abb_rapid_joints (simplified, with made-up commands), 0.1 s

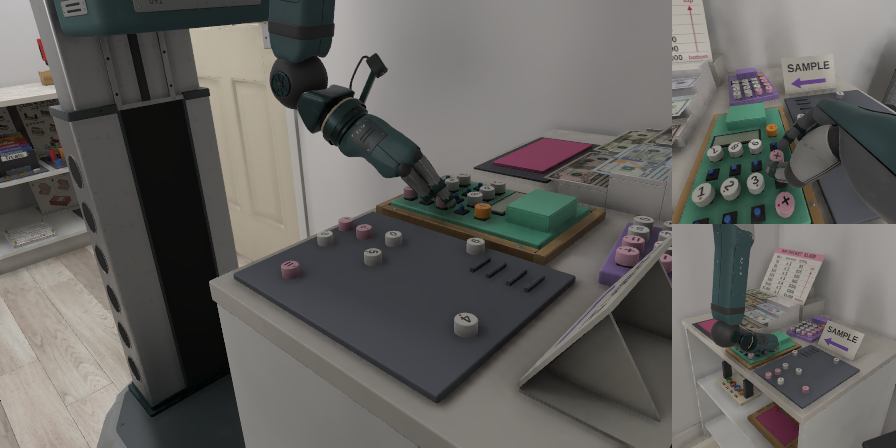R joints -12 67 124 -65 56, 522 132 815, 34 58 -74, 87 -50 0, 12, tips 15 29 124, 16 66 125, 7 45 63. Torso joints 731. Camera 880 -347 1041, -70 59 -40, 67 74 -7
MoveAbsJ [-11.6,66.7,124.5,-65.1,56.2], v10, fine, tool0;
g_MoveTo 11.7;
Set_thumb [15.0,28.8,124.0];
Set_index [15.8,65.8,125.3];
Set_middle [6.8,45.2,62.9];
Set_torso [731.2];

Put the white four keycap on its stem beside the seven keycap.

MoveAbsJ [-11.7,66.6,124.6,-65.1,56.2], v10, fine, tool0;
g_MoveTo 12.2;
Set_thumb [15.0,27.9,124.0];
Set_index [15.9,65.5,125.4];
Set_middle [6.8,43.6,70.1];
